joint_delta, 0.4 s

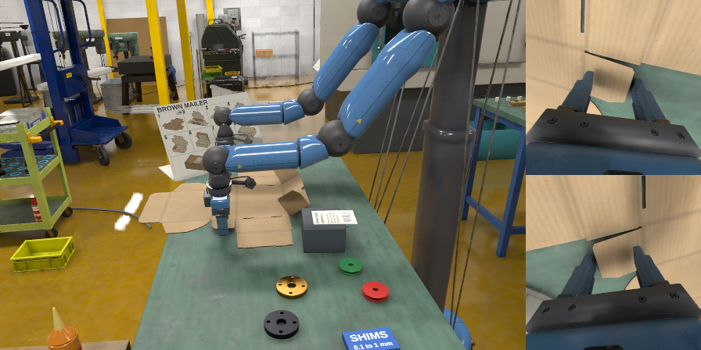R joints 1 30 60 13 -89 -2, 608 -178 21, 0 23 -97, 0 97 23, 60. L joints 1 30 59 13 -89 -1, 608 175 21, 0 -22 -97, 0 97 -22, 60. Torso joints 762. Base. Camera 521 1251 616, -3 -92 -38, -100 5 -4

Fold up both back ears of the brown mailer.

R492500504500497509501 L491499505501498509501 B500500500
